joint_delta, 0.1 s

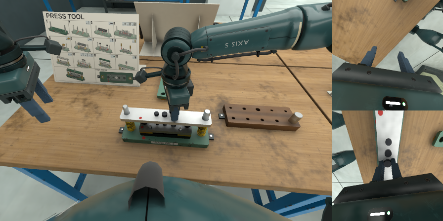R joints 104 24 -106 105 -80 77 -17, 415 -57 967, 0 0 -100, 100 8 0, 20. L joints 117 62 -107 116 -76 91 -22, 398 271 1042, 0 0 -100, -96 -28 0, 60. Torso joints 398. Base. Head -5 48. Camera 108 -7 1325, 67 -6 -74, -9 -100 0

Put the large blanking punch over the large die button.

R499500500500500499498480 L500500500500500500499500 B500500500
